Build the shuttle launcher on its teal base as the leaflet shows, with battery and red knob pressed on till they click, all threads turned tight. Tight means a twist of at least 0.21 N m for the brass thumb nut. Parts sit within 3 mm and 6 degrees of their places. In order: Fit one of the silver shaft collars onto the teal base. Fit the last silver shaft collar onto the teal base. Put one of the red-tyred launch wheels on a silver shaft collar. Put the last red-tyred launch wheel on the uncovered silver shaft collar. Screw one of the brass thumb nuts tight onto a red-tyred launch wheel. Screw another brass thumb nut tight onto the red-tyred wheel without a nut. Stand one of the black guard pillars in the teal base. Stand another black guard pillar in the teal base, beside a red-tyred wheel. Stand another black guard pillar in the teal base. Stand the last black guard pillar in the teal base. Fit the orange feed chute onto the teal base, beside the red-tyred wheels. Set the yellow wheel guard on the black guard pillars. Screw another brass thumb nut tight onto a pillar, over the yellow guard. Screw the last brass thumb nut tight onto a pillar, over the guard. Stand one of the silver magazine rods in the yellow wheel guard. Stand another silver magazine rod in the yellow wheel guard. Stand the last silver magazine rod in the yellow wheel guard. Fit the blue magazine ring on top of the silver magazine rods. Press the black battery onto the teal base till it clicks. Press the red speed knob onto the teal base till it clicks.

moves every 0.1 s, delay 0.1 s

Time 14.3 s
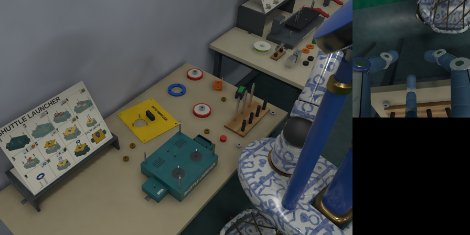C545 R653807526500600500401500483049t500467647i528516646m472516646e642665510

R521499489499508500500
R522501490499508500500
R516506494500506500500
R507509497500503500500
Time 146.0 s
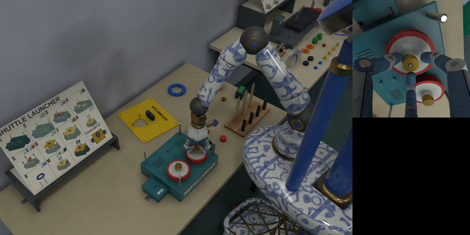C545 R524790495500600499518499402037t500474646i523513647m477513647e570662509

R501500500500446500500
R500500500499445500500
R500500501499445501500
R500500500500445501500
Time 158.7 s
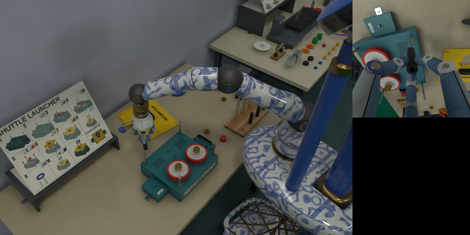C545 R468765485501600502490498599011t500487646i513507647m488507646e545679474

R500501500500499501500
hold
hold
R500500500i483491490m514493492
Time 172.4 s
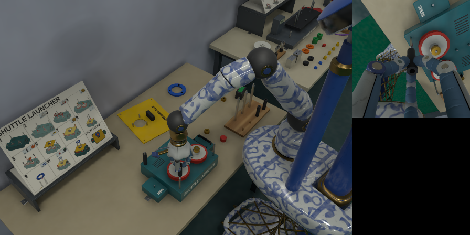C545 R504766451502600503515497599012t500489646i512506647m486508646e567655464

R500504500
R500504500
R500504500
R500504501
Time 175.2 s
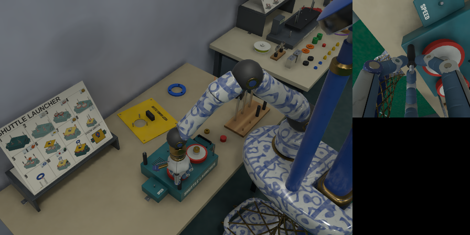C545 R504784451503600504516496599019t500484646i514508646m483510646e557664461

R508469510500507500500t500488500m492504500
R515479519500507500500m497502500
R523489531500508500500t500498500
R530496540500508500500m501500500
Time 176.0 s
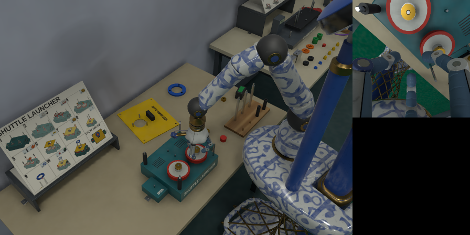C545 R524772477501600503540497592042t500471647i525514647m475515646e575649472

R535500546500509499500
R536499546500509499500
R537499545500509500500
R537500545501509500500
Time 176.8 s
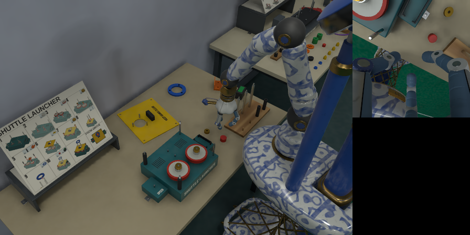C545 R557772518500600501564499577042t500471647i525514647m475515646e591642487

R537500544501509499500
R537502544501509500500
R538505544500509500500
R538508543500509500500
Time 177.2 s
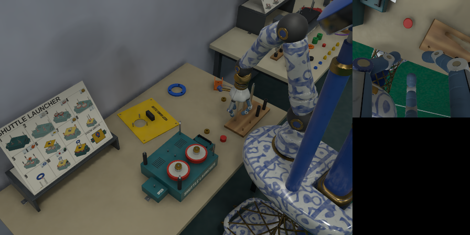C545 R574772537500600501574500567042t500471647i525514647m475515646e595643495

R538512543501509500500
R538515542501509499500
R537519540500509499500
R536523538500509500500
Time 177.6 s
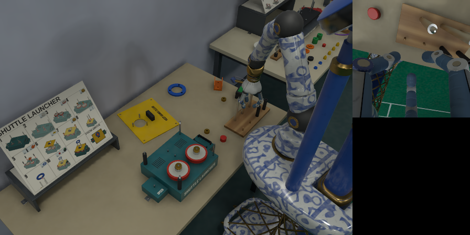C545 R591778556501600500583500556042t500471647i525514647m475515646e597648508

R534524536501509500500
R532522532501508500500
R525519526501506500500
R519517520501505500500
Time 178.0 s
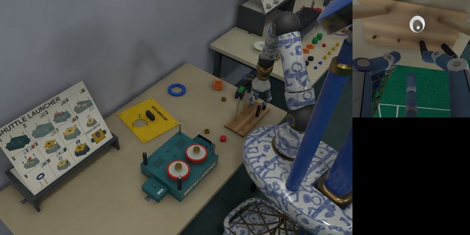C545 R606788571500600499589500545042t500471647i525514647m475515646e600657525

R511514512
R504511505
R501506501
hold
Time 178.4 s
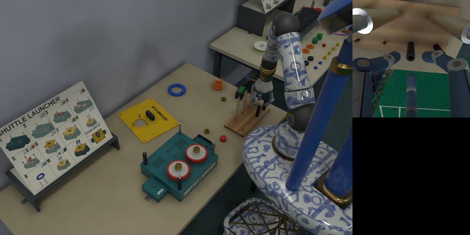C545 R610794576500600500591500542042t500471647i525514647m475515646e603663532

hold
hold
R499510500500501500500t500505500i495497500m503498501
R499519499
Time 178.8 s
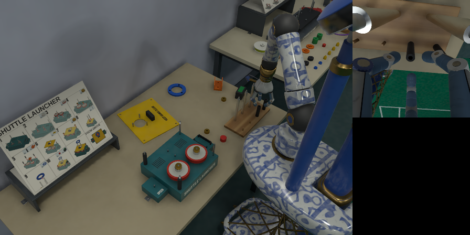C545 R610795576500600500591500542042t500471647i525514647m475515646e603663533

R500519499t500505500i495497500m504497500
R500515499t500505500i495497500m505497500
R500508500t500505500i495497500m505497500
Rt500505500i495497500m505497500
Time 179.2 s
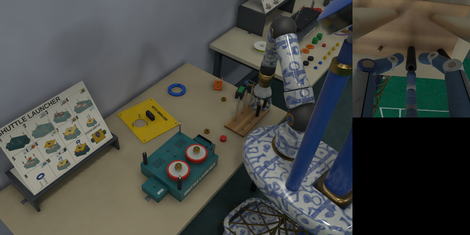C545 R610803575500600500591500541029t500478647i519511647m480512647e603668537

Rt500505500i495497500m505497500
Rt500505500i495497500m505497500
Rt500505500i495497500m505497500
Rt500505500i494497500m505497500
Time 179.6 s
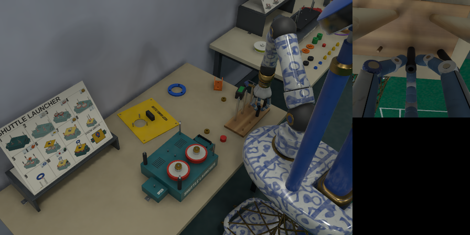C545 R610803575500600500591500541016t500484647i513508647m485509647e603668538

Rt500501500i497498499m502499499
Rt500506497i492495495m508495496
Rt500510494i487492491m513492492
Rt500513493i484491489m516491490
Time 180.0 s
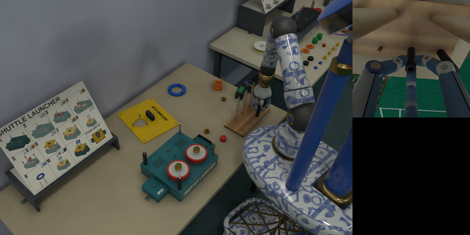C545 R610803575500600500591500541013t500485647i512507647m487508647e603668537

Ri485491491
Ri486491491
Rm514492492
hold
R500498500
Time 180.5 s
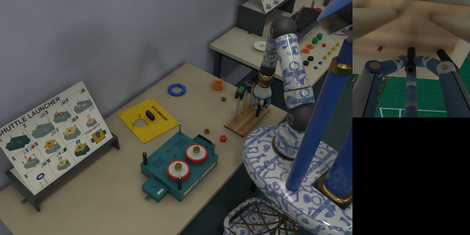C545 R610803575500600500591500541011t500486646i511507646m488507646e603668538

R500491500
R499481499e504487489
R495468497i487490492m514491492e501479480
R490458496e495474472
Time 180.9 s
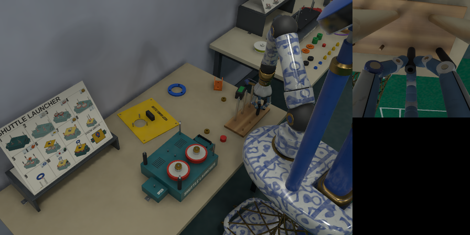C545 R610799575500600500591500541011t500486646i511507646m488507646e604665535

R483451493499500501500e492471465
R478448491e492472461
R473449489e494475460
R468452486
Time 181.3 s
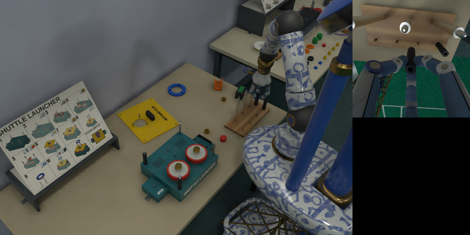C545 R603778572499600500591501541012t500486647i511507647m488507646e601653520

R461460482
R455470480
R449482478498499500500
R446492476
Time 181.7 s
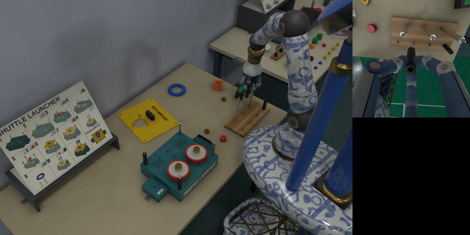C545 R586760565499600500591501541012t500486647i511507647m488507646e599645504

R446497476
R446499476
R446500476
R446500477499500501500
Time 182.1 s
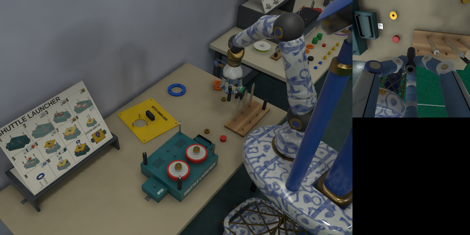C545 R562758554499600499591501542012t500486647i511507647m488507646e593645499

R446500476
R446500476
R446500476i487489492m513491492
R447500476
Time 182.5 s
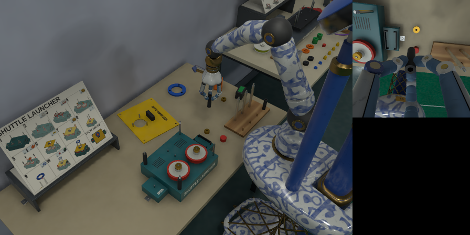C545 R537758544499600498591502542012t500486647i511507647m488507646e583648496

R449502477499500501500
R454504480
R463507484
R471510488
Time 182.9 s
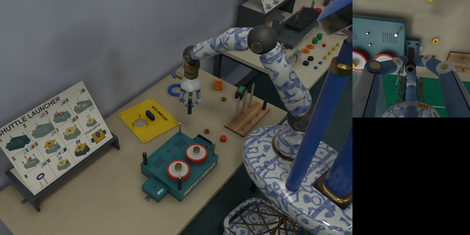C545 R515759533499600497591502542012t500486647i511506647m488507646e572654494

R484511493
R494510497
R499505499
R500501500500500501500
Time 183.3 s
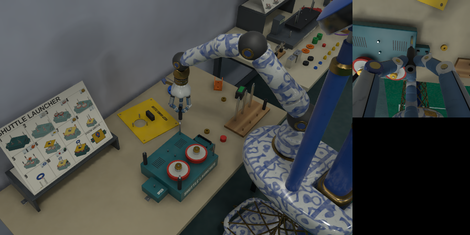C545 R506763530499600497591502542012t500486647i511506647m488507646e566659494

hold
hold
Ri487489491m512490492
hold
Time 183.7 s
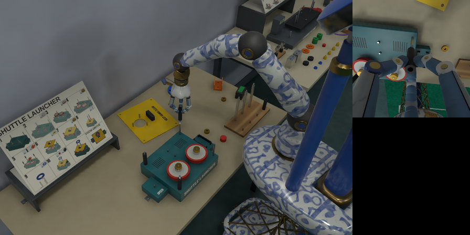C545 R506764530498600497591503542012t500486647i511506647m488507646e566659494

R500501500
R500502500502500500500
R500503499
R500504499502500500500
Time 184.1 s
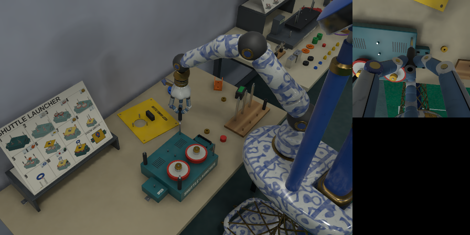C545 R506764530498600499591502542012t500485647i511506647m488507646e565659494

R500505500
R501505500
R501505500
R500505500
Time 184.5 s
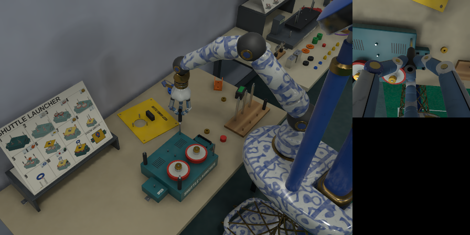C545 R506767530498600500591502542012t500485647i511506647m488507646e565659493

R500505500
R500504500
R500503500
hold
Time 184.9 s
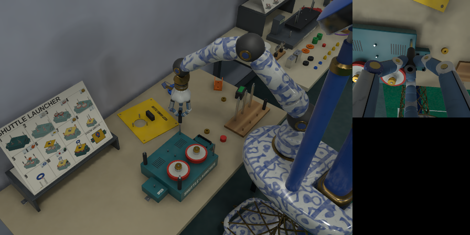C545 R506769530498600500591502542012t500485647i511506647m488507646e564660493

hold
hold
R500508500
R500519500
R500528501t500513493i488489492
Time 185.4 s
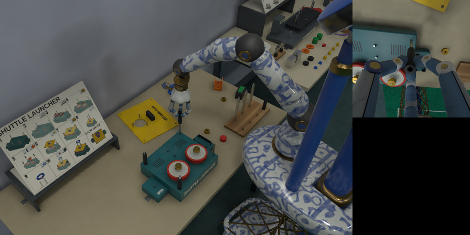C545 R506771530498600500591502542012t500485647i511506647m488507646e563661494

R501533500
R501531500501500501500
R501525500
R501517500
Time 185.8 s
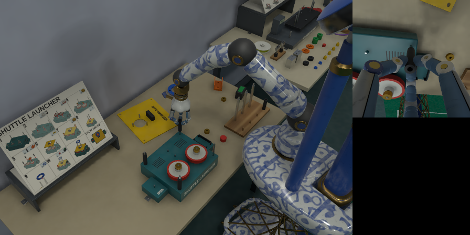C545 R506784530498600500591502542012t500485646i511505647m488506646e558667496

R500511500
R500505500
hold
hold
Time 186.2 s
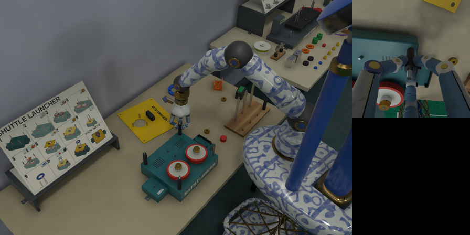C545 R506790530497600501591502542012t500485646i511505647m488506646e556670497

R500499500t500507497i494495496m506495497
Rt500501500i499500500m501500500
R500499500t500499500i501500500m499500500
R500497500t500499500i501501500m499501500
R500491500t500498499i502501499m498501499
R500482500500499500500t500498499i502501499m498501499
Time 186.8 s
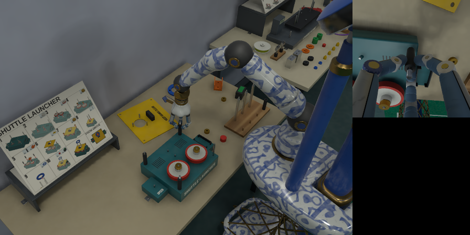C545 R506789530497600501591502542016t500483647i513507647m486507647e556669497

R500469500500497500500t500491500i509505500m493504500
R502459501500495500500t500488500i512507500m490506500
R509460505500494499500t500491500
R518469510499494499500i506504500m494504500
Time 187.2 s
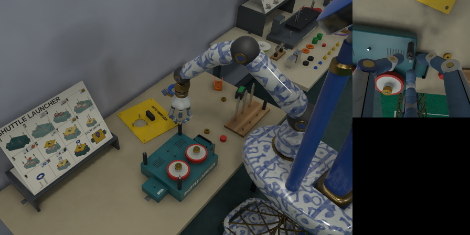C545 R506776530497600501589502546030t500475647i519511647m481511646e562662495

R530480516499493499500
R542491521500493499500
R549497525500493500500e527486514
R552499527500493500500
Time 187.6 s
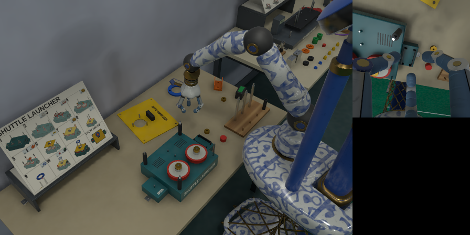C545 R519767536498600500584502555042t500471646i525514646m475514646e572655496

R553500527500492499500
R553500527500492499500
R552500527500493499500
R552500527500493499500
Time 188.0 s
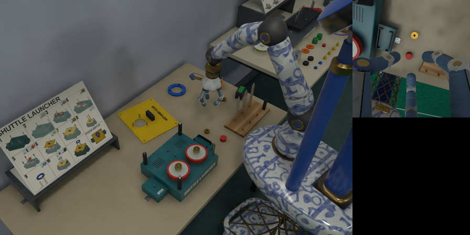C545 R543766548497600500576502564042t500471646i525514646m475515646e584650502

R552499527500493499500
R552500527500493499500
R552500527500493499500
R552500527500493499500
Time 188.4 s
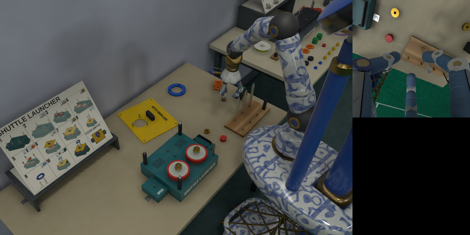C545 R567767560498600500569501572042t500471646i525514646m475515646e593648507

R552500527500492499500
R552500527500492499500
R552500527500493500500
R552500527501493500500
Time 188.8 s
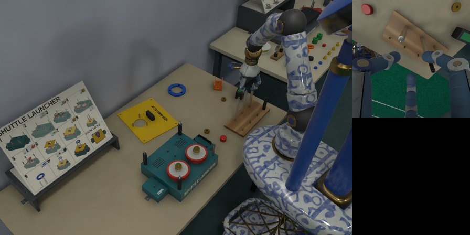C545 R590767572499600499560501580042t500471646i525514646m475515646e602649514

R552501526501493499500
R548503525500493499500
R539513520500493499500
R530524515501493499500
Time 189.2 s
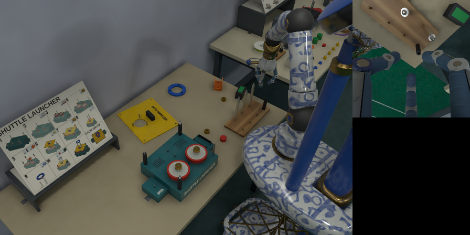C545 R613767584499600499551501586042t500471646i525514646m475515646e611653522

R517536509501493500500
R507544504501493500500
R501541501501495499500
R499534499500496499500
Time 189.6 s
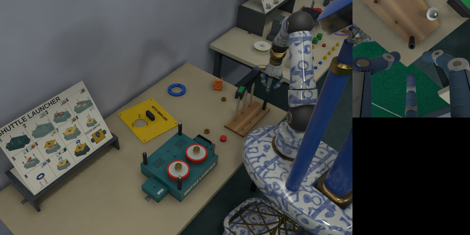C545 R622782589500600499541501591042t500471646i525514646m475515646e615661533

R499524499
R500514500
R500506500
hold
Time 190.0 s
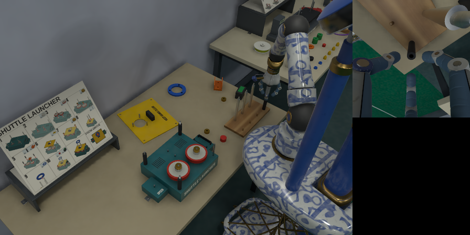C545 R622794589501600499537501593042t500471646i525514647m475515646e615668539

R499500500
hold
hold
hold
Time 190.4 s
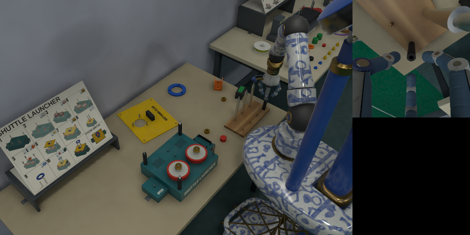C545 R622794589501600499537501593042t500471646i525514647m475515646e615668539

R501505500501500501500t500504500i496498500m504498500
R501511500
R500516500501499500500t500504500i496498500
R500517500t500504500i496498500m504498500
